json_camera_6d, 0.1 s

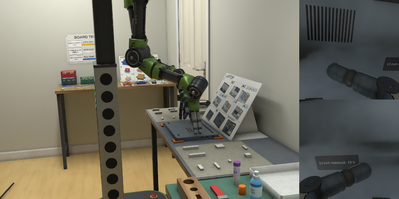R 216 130 1664, 3 95 32, 17 31 -94, 46, tips 0 16 128, 12 79 144, -12 80 145. L 197 104 1784, 7 99 8, 17 7 -98, 46, tips 0 -16 128, 12 -79 144, -12 -79 145. Base. Camera 1327, -4 -98 -20
{"right": {"position": [0.216, 0.130, 1.664], "rotation": [0.985, -0.081, 0.152, 0.170, 0.306, -0.937], "gripper": 0.046, "thumb": [0.000, 0.016, 0.128], "index": [0.012, 0.079, 0.144], "middle": [-0.012, 0.080, 0.145]}, "left": {"position": [0.197, 0.104, 1.784], "rotation": [0.983, -0.082, 0.162, 0.168, 0.069, -0.983], "gripper": 0.046, "thumb": [0.000, -0.016, 0.128], "index": [0.012, -0.079, 0.144], "middle": [-0.012, -0.079, 0.145]}, "base": [0.000, 0.000, 0.000]}

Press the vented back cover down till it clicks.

{"right": {"position": [0.226, 0.099, 1.628], "rotation": [0.976, -0.173, 0.129, 0.164, 0.208, -0.964], "gripper": 0.064, "thumb": [0.000, -0.012, 0.132], "index": [0.012, 0.077, 0.145], "middle": [-0.012, 0.076, 0.146]}, "left": {"position": [0.189, 0.058, 1.795], "rotation": [0.973, -0.175, 0.148, 0.142, -0.049, -0.989], "gripper": 0.067, "thumb": [0.000, 0.016, 0.141], "index": [0.012, -0.077, 0.145], "middle": [-0.012, -0.076, 0.146]}, "base": [0.000, 0.000, 0.000]}
